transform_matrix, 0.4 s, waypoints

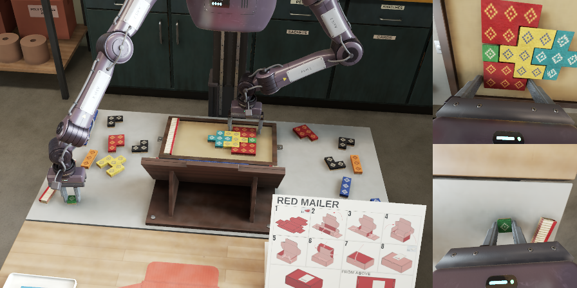R 512 -480 3, 0 0 -100, 11 -99 0, 29. L 110 74 15, -1 0 -100, -1 -100 0, 102. Base. Camera 1594 49 1204, -76 -4 -65, -8 100 2
right matrix: 0.994 0.113 -0.001 0.512 0.113 -0.994 0.001 -0.480 -0.001 -0.002 -1.000 0.003; gripper: 0.029
left matrix: 1.000 -0.009 -0.006 0.110 -0.009 -1.000 -0.002 0.074 -0.006 0.002 -1.000 0.015; gripper: 0.102
base: 0.000 0.000 0.000

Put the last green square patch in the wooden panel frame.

right matrix: 0.994 0.113 0.007 0.510 0.113 -0.994 0.002 -0.479 0.007 -0.001 -1.000 0.023; gripper: 0.023
left matrix: 1.000 -0.008 -0.006 0.111 -0.008 -1.000 -0.002 0.077 -0.006 0.002 -1.000 0.036
